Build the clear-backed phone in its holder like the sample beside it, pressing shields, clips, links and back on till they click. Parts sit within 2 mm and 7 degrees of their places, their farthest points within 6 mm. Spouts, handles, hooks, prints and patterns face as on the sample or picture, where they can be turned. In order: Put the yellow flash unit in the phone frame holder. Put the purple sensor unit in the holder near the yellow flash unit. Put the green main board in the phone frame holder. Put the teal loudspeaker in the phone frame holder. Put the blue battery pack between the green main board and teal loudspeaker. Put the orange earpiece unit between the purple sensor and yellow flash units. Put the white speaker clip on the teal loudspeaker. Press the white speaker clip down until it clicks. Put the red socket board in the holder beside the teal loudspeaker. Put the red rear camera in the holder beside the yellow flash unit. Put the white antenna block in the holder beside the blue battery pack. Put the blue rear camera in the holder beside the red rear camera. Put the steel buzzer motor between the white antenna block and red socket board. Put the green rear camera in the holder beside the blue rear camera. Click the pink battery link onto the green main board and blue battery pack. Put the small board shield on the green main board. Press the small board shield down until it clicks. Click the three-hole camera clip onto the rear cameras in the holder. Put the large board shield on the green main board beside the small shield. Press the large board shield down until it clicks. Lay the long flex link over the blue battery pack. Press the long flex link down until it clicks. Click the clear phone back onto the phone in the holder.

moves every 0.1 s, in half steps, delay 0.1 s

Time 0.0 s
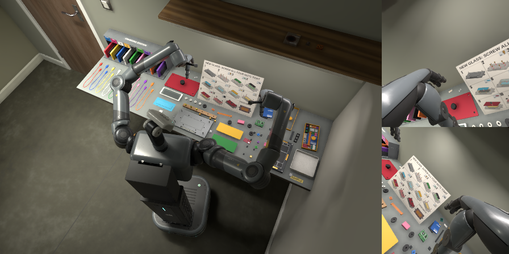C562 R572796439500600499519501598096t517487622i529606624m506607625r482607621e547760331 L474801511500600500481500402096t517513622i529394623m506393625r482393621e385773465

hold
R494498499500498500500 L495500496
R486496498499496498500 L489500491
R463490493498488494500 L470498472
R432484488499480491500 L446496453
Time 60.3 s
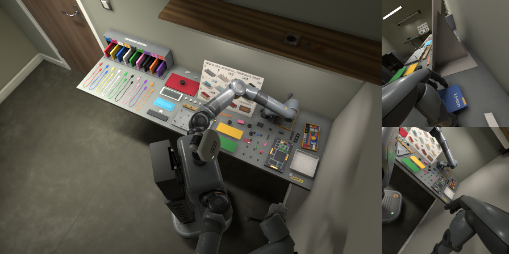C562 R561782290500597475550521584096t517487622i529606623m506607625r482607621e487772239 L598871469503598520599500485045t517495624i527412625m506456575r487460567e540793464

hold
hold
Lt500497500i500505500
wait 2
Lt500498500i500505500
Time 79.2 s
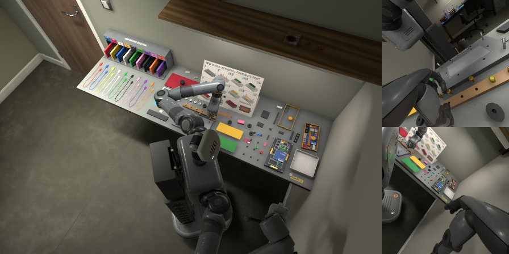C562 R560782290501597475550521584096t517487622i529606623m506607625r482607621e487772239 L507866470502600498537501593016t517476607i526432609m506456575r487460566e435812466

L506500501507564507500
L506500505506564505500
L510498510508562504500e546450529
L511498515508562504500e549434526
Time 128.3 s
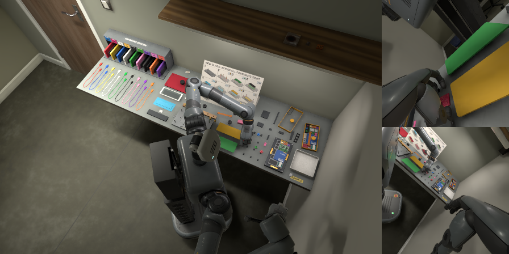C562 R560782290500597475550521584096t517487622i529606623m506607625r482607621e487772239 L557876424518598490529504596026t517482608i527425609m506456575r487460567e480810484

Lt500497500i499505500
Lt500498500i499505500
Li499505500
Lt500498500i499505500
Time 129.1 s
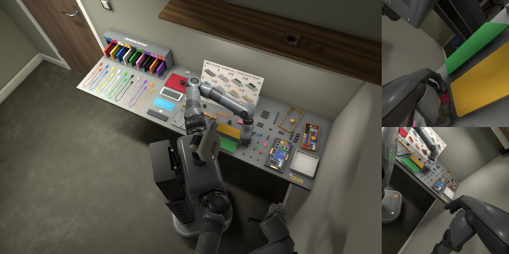C562 R560782290500597475550521584096t517487622i529606623m506607625r482607621e487772239 L557876424518598490529504596012t517475608i525437609m506456575r487460567e480810484

Lt501498499i500503498m500500499r500500499
Lt501495498i500505497m500500497r500500497
hold
Lt500495498i499506497m500500497r500500497
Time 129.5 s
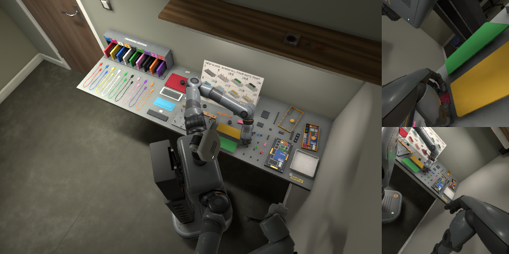C562 R560782290500597475550521584096t517487622i529606623m506607625r482607621e487772239 L557876424518598490529504596011t518474608i525437609m506456574r487460566e480809484

Lm500500497r500500497
Lm500500497r500500497
hold
Lm500500497r500500497
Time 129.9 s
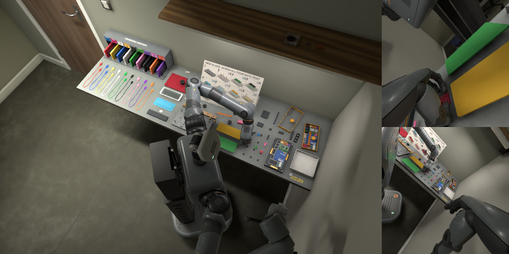C562 R560782290500597475550521584096t517487622i529606623m506607625r482607621e487772239 L557876424518598490529504596011t517474608i525437609m506456569r487460561e480809484

L500498497
L504486495
L511468487m500500497r500499498
L526446471500502500500
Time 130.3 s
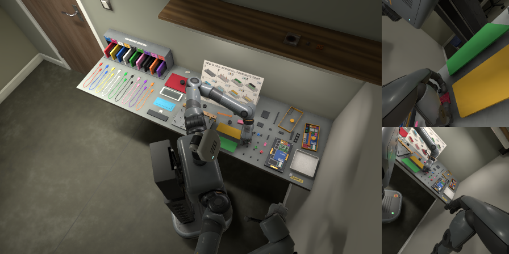C562 R560782290500597475550521584096t517487622i529606623m506607625r482607621e487772239 L558874423518598490528504596011t517474608i525437609m506456567r487459559e480809484

L542436452
L554454438m500499498r500499499
L562480428
L564496424499502498500
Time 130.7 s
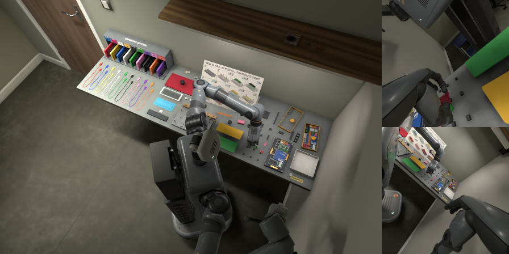C562 R560782290501597475550521584096t517487622i529606623m506607625r482607621e487772239 L567864412518598490530504595011t517474608i525437609m506455564r487458557e490814483

L565500426
R500500500 L565500426
L563504427502502499500
L556518434
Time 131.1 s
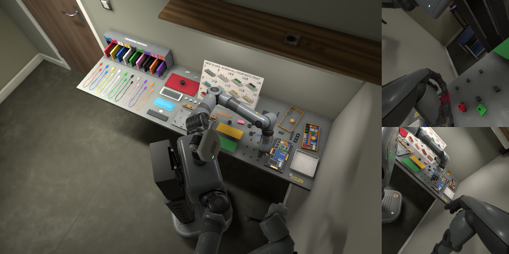C562 R560782290501597475550521584096t517487622i529606623m506607625r482607621e487772239 L581863396518598490531504595011t517474608i525437609m506455563r486458557e510824475

L548528443
L530526463
L514520482
L505512496
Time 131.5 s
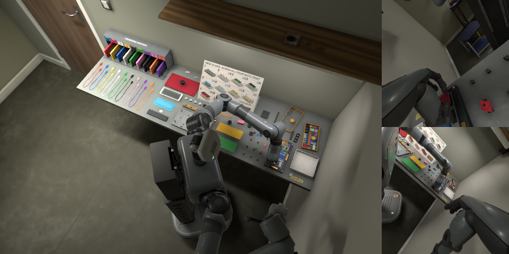C562 R561782290500597475550521584096t517487622i529606623m506607625r482607621e487772239 L590868385518598491532503595011t517474608i525437609m506455563r486458557e522829466

L503504500499500498500
L500500500
hold
hold
L500500503500498500500
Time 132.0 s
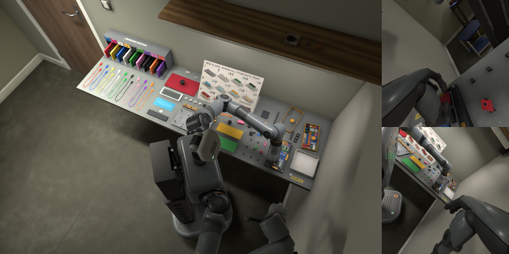C562 R561782290500597475550521584096t517487622i529606623m506607625r482607621e487772239 L590869385518598490532503595011t517474608i525437609m506455563r486458557e523829466

L500502503503496500500
L500504503503496500500
L500506500
L500506500
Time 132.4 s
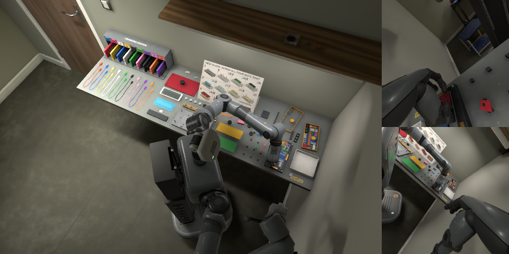C562 R560782290500597475550521584096t517487622i529606623m506607625r482607621e487772239 L590870386518598492530502595011t517474608i525437609m506455563r486458557e522829466

L500504500
hold
hold
L500498500500498500500
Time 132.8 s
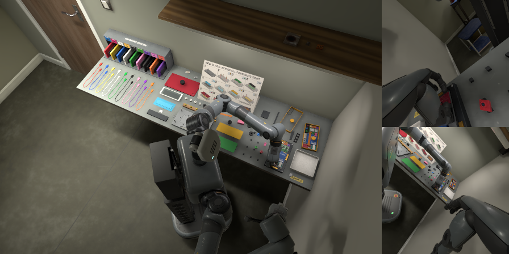C562 R560782290500597475550521584096t517487622i529606623m506607625r482607621e487772239 L590871386519598492530502596011t517474608i525437609m506455563r486458557e522830466

L500496500
L500496500500496500500
hold
L500502500
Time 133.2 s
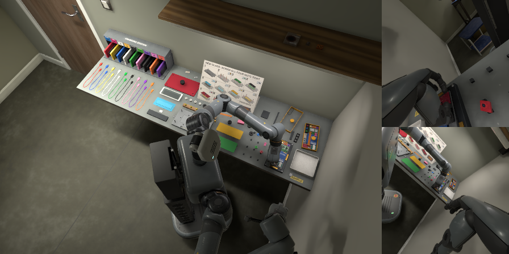C562 R561782290500597475550521584096t517487622i529606623m506607625r482607621e487772239 L590870386519598493527502596011t517474608i525437609m506455563r486458557e522829466

hold
hold
hold
Lt500498499i500503499
Lt501500500i500501500
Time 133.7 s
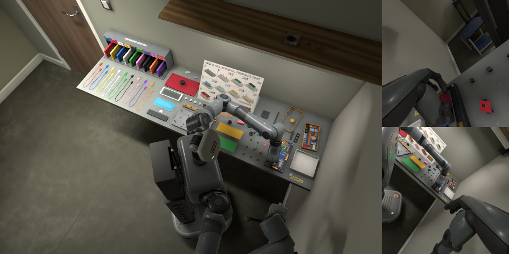C562 R561782290500597475550521584096t517487622i529606623m506607625r482607621e487772239 L591870386519598493527502596011t517474608i525437609m506455563r486458557e522830466

Lt500501500i500499500
Lt500502500i500498500
Lt499503500i500497500
Lt500502500i501495500m500501504r500501504
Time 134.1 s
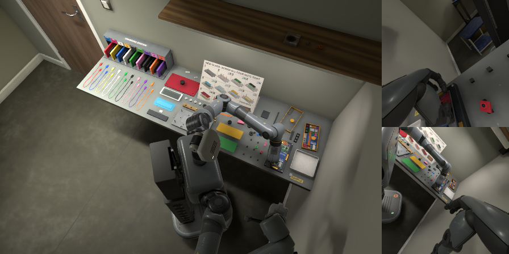C562 R560782290500597475550521584096t517487622i529606623m506607625r482607621e487772239 L591870386519598492527502596013t518475608i525436609m506455563r486458557e522830466

Lt500500499m500502507r500501505
Lm500502508r500501505
Lm500500506r500501505
Lm500499505r500501505
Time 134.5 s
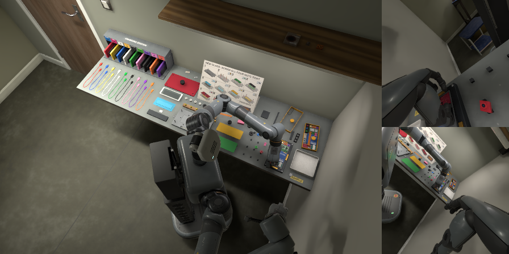C562 R560782290500597475550521584096t517487622i529606623m506607625r482607621e487772239 L591870386519598492527502596015t517476608i526432609m506457569r487459561e522830466

Li500501499
hold
Lm500500501r500500501
L500502500500502500500
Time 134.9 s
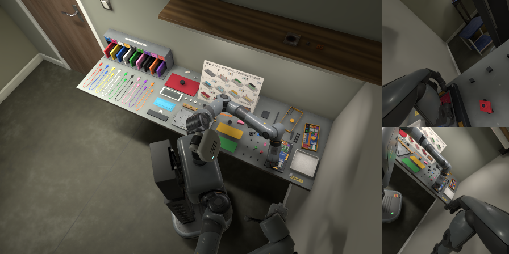C562 R560782290500597475550521584096t517487622i529606623m506607625r482607621e487772239 L591870386519598492527502596015t517476607i526432609m506456574r487460566e522830466

L500502500500506500500
L502500499500508500500
L502500499500506500500
L500502497500504500500
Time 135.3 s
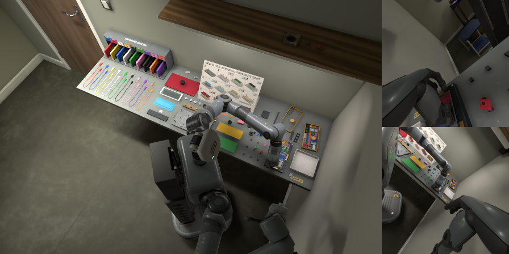C562 R560782290500597475550521584096t517487622i529606623m506607625r482607621e487772239 L591871385518598492531502595015t517476607i526432609m506456575r487460567e523830465

L498502497
L498500497
hold
hold
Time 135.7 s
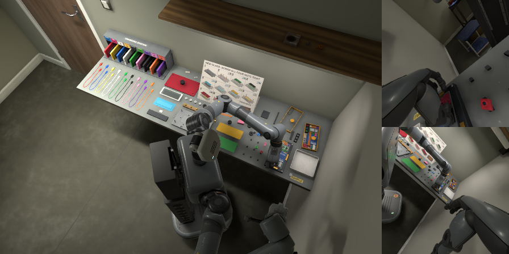C562 R560782290500597475550521584096t517487622i529606623m506607625r482607621e487772239 L590871385518598491533502595015t517476607i526432609m506456575r487460567e523830465

L501498502t500499500
hold
hold
L500500503
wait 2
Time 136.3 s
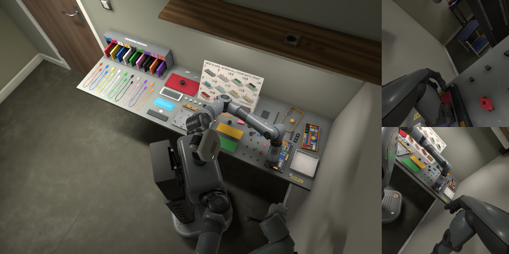C562 R560782290500597475550521584096t517487622i529606623m506607625r482607621e487772239 L591871385518598491533502595014t517475607i526432609m506456575r487460567e523830465

L498488501500502500500
L495478506501506502500t500497499i500503499m500500499r500500499
L489478515504514505500t500498500i500502500m500500501r500499500
L484486526506522508500t500498500m500500499r500500499
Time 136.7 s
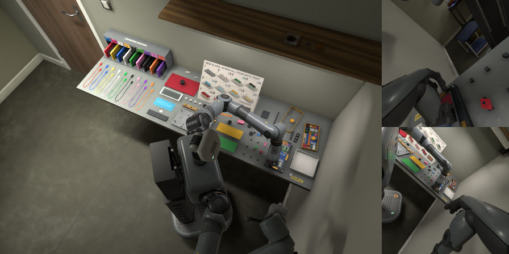C562 R561782290500597475550521584096t517487622i529606623m506607625r482607621e487772239 L590868386518598491535502594013t517474607i526433608m506456575r487460567e524828466

L480494534505528511500t501495499i500504499m500500498r500500498
L477498539507532513500t500501500i500501500m500500501r500500501
L475500540508534511500t500498499i500503499m500500499r500500499
L474502539510534510500t499502501i500498501m500500501r500500501
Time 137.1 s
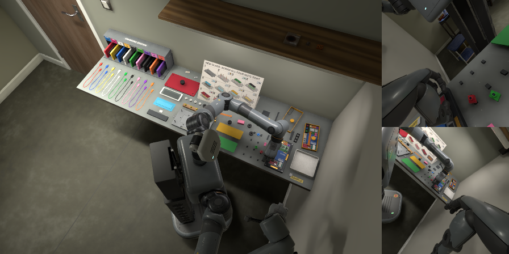C562 R561782290500597475550521584096t517487622i529606623m506607625r482607621e487772239 L585866393509599493552501585008t518471607i525436608m506456574r487460565e525825466

L476512535510530510500r500500501
L480522530509526509500i500498501m500500501
L487522519506516505500
L494516509504508502500
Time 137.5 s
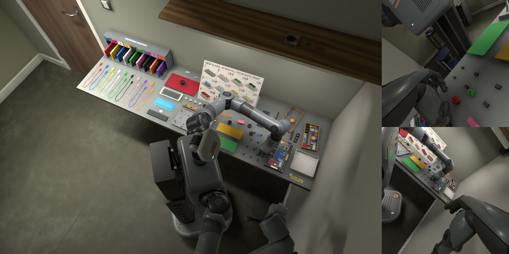C562 R560782290500597475550521584096t517487622i529606623m506607625r482607621e487772239 L580869401501600498570501571010t517472608i526435609m506456574r487460567e527824466

L498508504
hold
hold
L500504500
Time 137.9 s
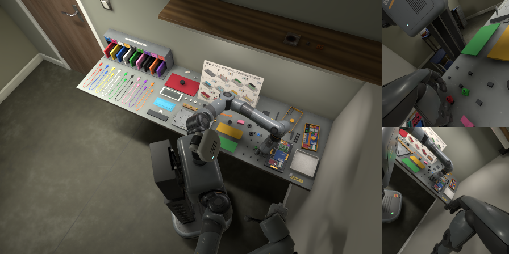C562 R560782290500597475550521584096t517487622i529606623m506607625r482607621e487772239 L579871402500600499573500569011t517473608i526435609m506456575r487460567e527824466

L500508500
L500510500
L500510500
hold
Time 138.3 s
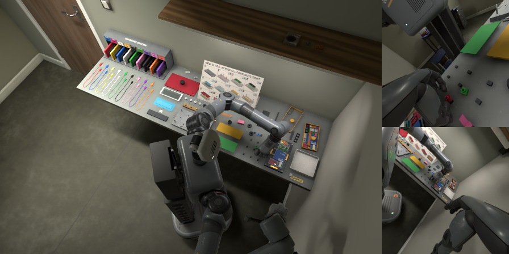C562 R560782290500597475550521584096t517487622i529606623m506607625r482607621e487772239 L579873402500600499573500569011t517473608i526435609m506456575r487460567e527824466

L500504500
hold
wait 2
Lt500495500i499505500
hold
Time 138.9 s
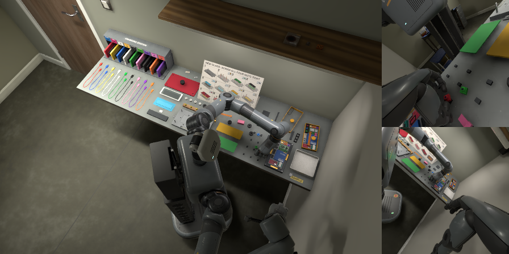C562 R560782290500597475550521584096t517487622i529606623m506607625r482607621e487772239 L579874402500600499573500569011t517473608i526435609m506456575r487460567e527825465

Li499505500
Li499505500
Li499505500
Lt500498500i499505500
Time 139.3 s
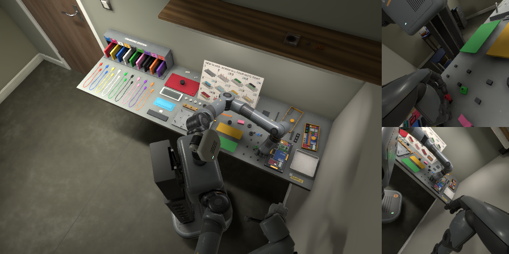C562 R560782290500597475550521584096t517487622i529606623m506607625r482607621e487772239 L579874402500600499573500569003t517468608i525441609m506456575r487460567e527825465

Lt500501499i500501499
Lt501498498i500502498m500500498r500500498
Lt501497498m500500497r500500497
Lt501495498i500504498m500500497
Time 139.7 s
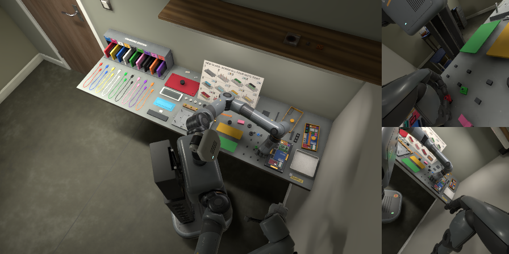C562 R560782290500597475550521584096t517487622i529606623m506607625r482607621e487772239 L579873402500600499573500569003t517469607i525443609m506456574r487460566e527825465

Lm500500497r500500497
Lt501495499m500500497r500500497
Lm500500497r500500497
L501492502500498500500m500500497r500500497
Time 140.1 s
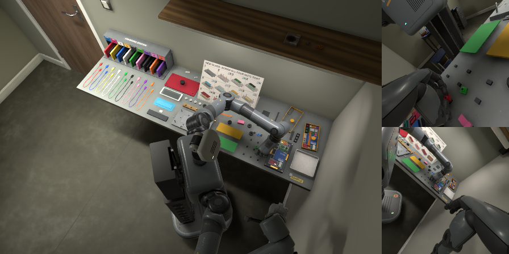C562 R560782290500597475550521584096t517487622i529606623m506607625r482607621e487772239 L579874402500600499573500569003t517468608i525443609m506456570r487459562e527825465

L505478504e505484506
L519464509500492500500m500500497r500499498
L536456516500482500500
L552464527500474500500
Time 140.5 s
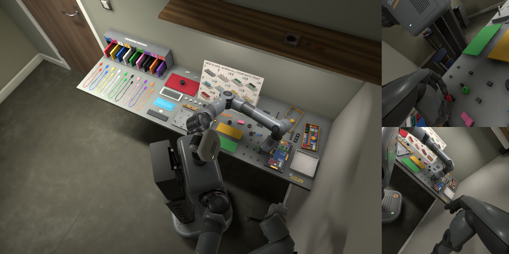C562 R560782290500597475550521584096t517487622i529606623m506607625r482607621e487772239 L582868403501600499569500572002t517468608i525443609m506456566r487459559e528822466

L563482533500468500500
L567498535500466500500
L570500536500464500500
L563504533500466500500
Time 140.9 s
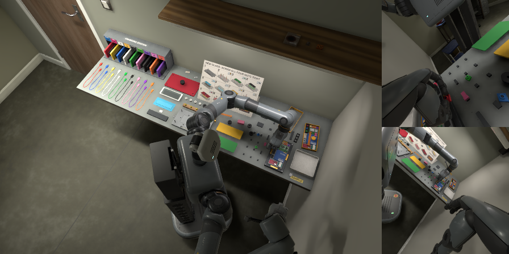C562 R561782290500597475550521584096t517487622i529606623m506607625r482607621e487772239 L596865410500600500550500586002t517468608i525443609m506456565r487459559e530820465

L556514529500470500500
L544520523502478499500
L524518512502488499500
L509512506
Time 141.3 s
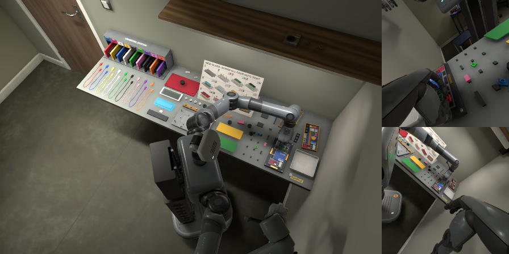C562 R561782290500597475550521584096t517487622i529606623m506607625r482607621e487772239 L607868416499600500533500595002t517468608i525443609m506456565r487459559e534820463

hold
hold
hold
hold
L500502500502498496500
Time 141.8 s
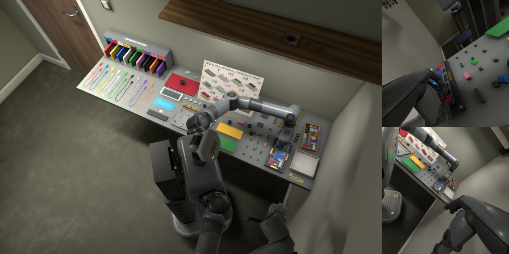C562 R560782290500597475550521584096t517487622i529606623m506607625r482607621e487772239 L607869416500600500532500595002t517468608i525443609m506456565r487459559e534820462

L499504498505498494500
L499506498
L500506500
L500506500
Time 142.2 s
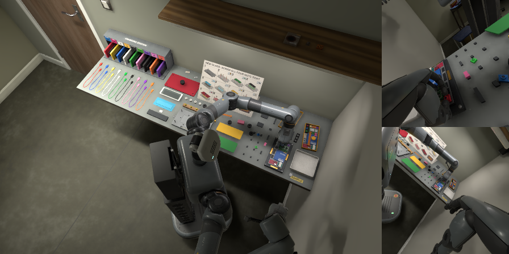C562 R560782290500597475550521584096t517487622i529606623m506607625r482607621e487772239 L607870416503600502531497595002t517468608i525443609m506456565r487459559e533821463

L500504500
hold
L500500500
hold
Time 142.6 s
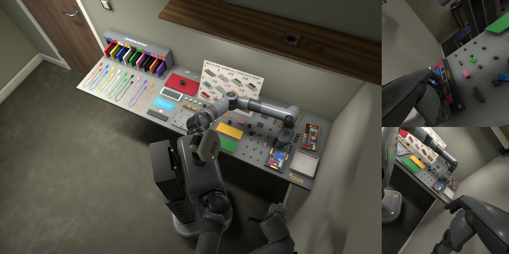C562 R560782290500597475550521584096t517487622i529606623m506607625r482607621e487772239 L607870416503600502531497595002t517468608i525443609m506456565r487459559e533821463

hold
Lt501498499i500502499
Lt499500500i500501500
Lt500501500i500499500
Lt500502500i500498500
Lt500503500i500497500
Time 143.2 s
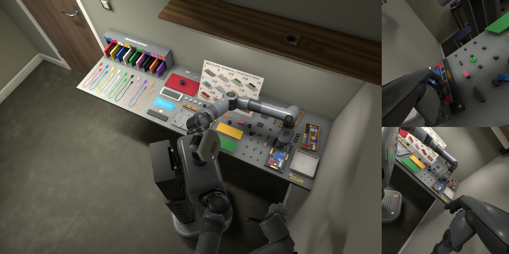C562 R560782290500597475550521584096t517487622i529606623m506607625r482607621e487772239 L607870416503600502531497595003t517469608i525443609m506456565r487459559e533821463

Lt500502500i500496500m500500504r500501503
L500500500t501500500m500500506r500501505
Li500498500m500500506r500501506
Lt500499500m500500505r500500505
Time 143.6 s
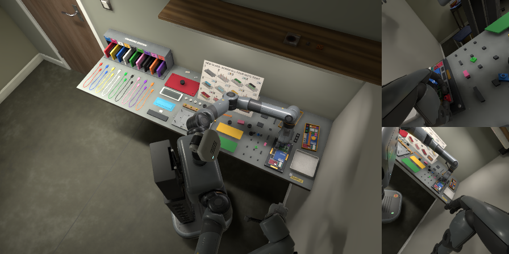C562 R560782290500597475550521584096t517487622i529606623m506607625r482607621e487772239 L607870416503600502531497595007t517471608i525438609m506456570r487460562e533821463

Lm500500504
hold
hold
L494484502499500498500t500505500i500494500
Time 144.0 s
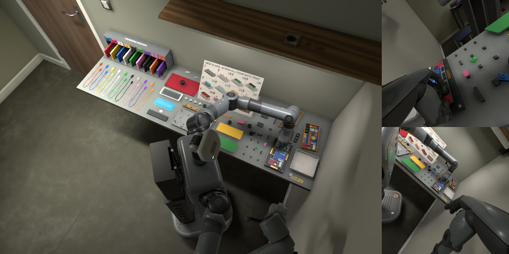C562 R560782290500597475550521584096t517487622i529606623m506607625r482607621e487772239 L607870416503600502531497595006t517470608i525438609m506456575r487459566e533821463

L482466506498500497500t501509499i501489500
L457452516494498492500t501509499i501490500e450482546
L431450528489496485500t500507500
L410460536484496482500
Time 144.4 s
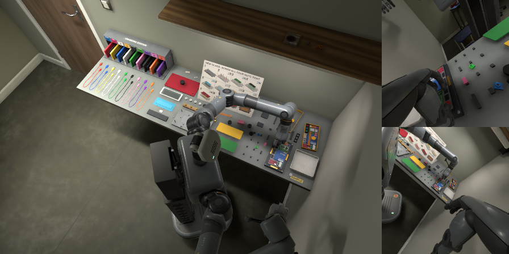C562 R561783290500597475550521584096t517487622i529606623m506607625r482607621e487772239 L601863418508600499530498596020t518478607i526428609m506456575r487459566e528819468

L398474540483496480500i500499500
L395482542483496480500
L396484541483496480500
L410486533485496483500e376426526
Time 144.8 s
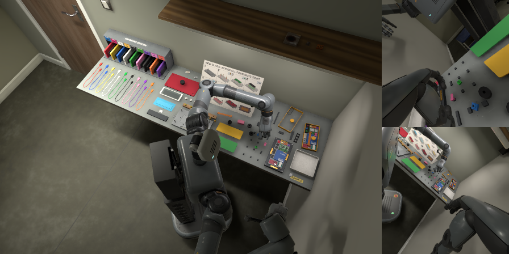C562 R561782290500597475550521584096t517487622i529606623m506607625r482607621e487772239 L580857427523597488526505596023t517481608i526426609m506456575r487459566e500814482

L428490527489496485500e401412513
L440492526492498489500e424414501
R502500499 L445494523491498491500e435432493
L451494518491498491500e436476490
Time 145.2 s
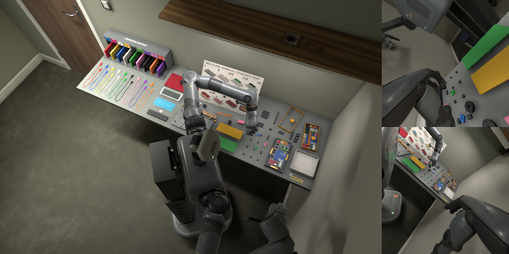C562 R560782290500597475550521584096t517487622i529606623m506607625r482607621e487772239 L565854432534592482525510596023t517481608i526426609m506456575r487459566e477796485

L454494518493498490500e429522487
L454494521494496492500e421548483
L447496526494494492500e418554473
L431492535491494487500e393560454
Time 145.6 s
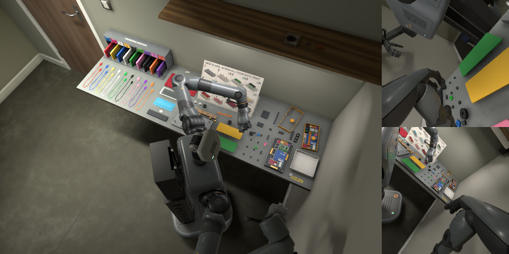C562 R560782290500597475550521584096t517487622i529606623m506607625r482607621e487772239 L555853436541589478523513596023t517481608i526426609m506456575r487459566e461798482

L414490545491492484500
L407490553491488484500
L410490553491488484500e399562405
L414492552491488484500e423568400
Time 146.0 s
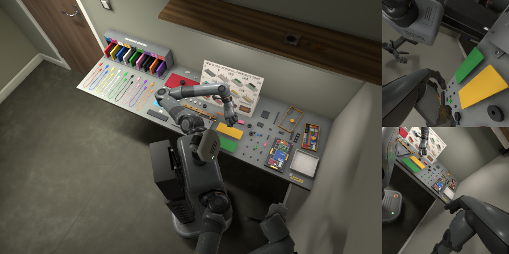C562 R560782290500597475550521584096t517487622i529606623m506607625r482607621e487772239 L538850446553581476517517597023t517481608i526426609m506456575r487459566e437811468

L420496553492486486500e444568402
L423498554493484487500e465568407
L425498557493484487500e476554419
L427498560496482488500
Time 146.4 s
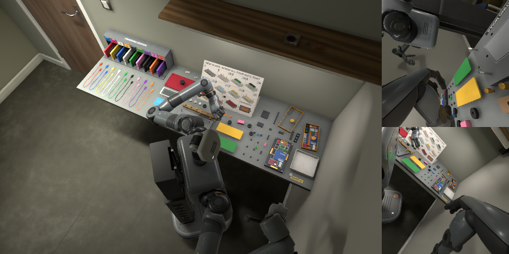C562 R560782290500597475550521584096t517487622i529606623m506607625r482607621e487772239 L520849458565573479508520598023t517481608i526426609m506456575r487459566e423825446

L430500560497480490500
L434502563497480492500
L437502566497478492500
L441502568500476493500e491498481
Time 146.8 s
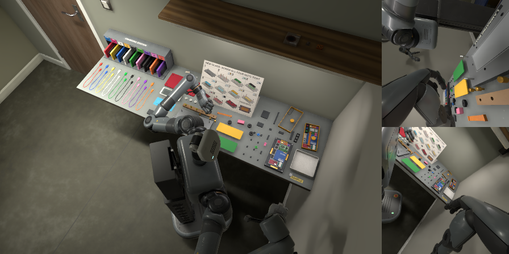C562 R560782290500597475550521584096t517487622i529606623m506607625r482607621e487772239 L505848472573567488495522597023t517481608i526426609m506456575r487459566e419829434

L444504570501474494500e493496487
L448506572502472496500e497498492
L450508574500470497500e500502497
L454508576502470499500e500500503
